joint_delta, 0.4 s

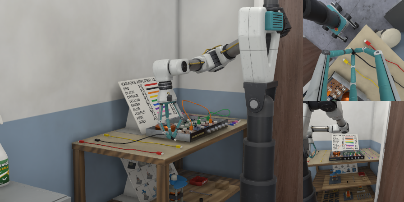R joints 64 22 -92 117 71 -91 84, 380 40 913, -13 -1 -99, 97 20 -13, 10, tips 0 -11 197, 10 4 199, -12 5 199. Torso joints 497. Base. Camera -606 1649 1345, 55 -82 -15, -83 -56 0

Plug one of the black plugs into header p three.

R531537472626514494264490t500499500i486498496m514497496
